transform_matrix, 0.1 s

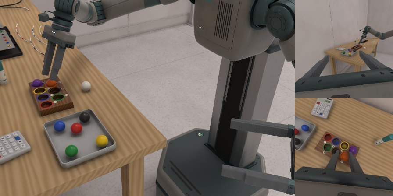R 675 -239 71, 43 12 -89, 28 -96 0, 39. L 470 441 172, 62 -78 -7, -78 -62 8, 128. Camera 868 733 608, -44 -70 -57, -85 53 1
right matrix: 0.859 0.277 0.430 0.675 0.248 -0.961 0.123 -0.239 0.448 0.001 -0.894 0.071; gripper: 0.039
left matrix: 0.108 -0.779 0.618 0.470 -0.004 -0.622 -0.783 0.441 0.994 0.082 -0.070 0.172; gripper: 0.128

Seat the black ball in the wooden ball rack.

right matrix: 0.836 0.339 0.430 0.670 0.311 -0.940 0.137 -0.192 0.451 0.020 -0.892 0.095
left matrix: 0.107 -0.779 0.618 0.471 -0.004 -0.622 -0.783 0.441 0.994 0.082 -0.070 0.172
